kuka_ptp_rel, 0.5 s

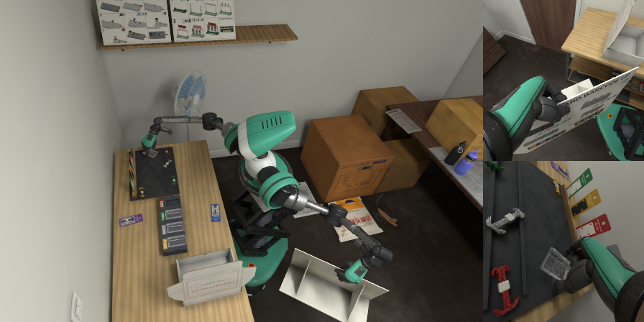R joints 33 74 -22 57 108 -64 -77, 487 -619 43, 10 -14 -98, 78 62 -1, 36, tips 15 12 124, 15 82 126, 6 43 71, -10 41 63, -22 39 57. L joints -60 33 111 82 102 -114 -15, -16 624 228, 4 -56 -83, -83 -47 28, 0, tips 15 -39 124, 20 -52 126, 4 -52 125, -12 -49 122, -27 -48 109. Torso joints 227. Base. Camera 752 961 1553, -37 -60 -71, -88 46 7

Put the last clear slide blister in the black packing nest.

R: PTP_REL {A1 7.19, A2 -2.19, A3 -1.77, A4 12.68, A5 -7.68, A6 -4.23, A7 10.70}
R: GRIP(32.4)
R: SET_thumb({thumb_x 0.4, thumb_y 1.2, thumb_z 0.1})
L: PTP_REL {A1 0.01, A2 -0.02, A3 0.01, A4 0.11, A5 0.02, A6 0.00, A7 0.08}
L: SET_index({index_x 0.0, index_y -1.1, index_z 1.0})
L: SET_middle({middle_x 0.7, middle_y 1.3, middle_z -0.1})
L: SET_ring({ring_x -0.5, ring_y 1.2, ring_z -1.4})
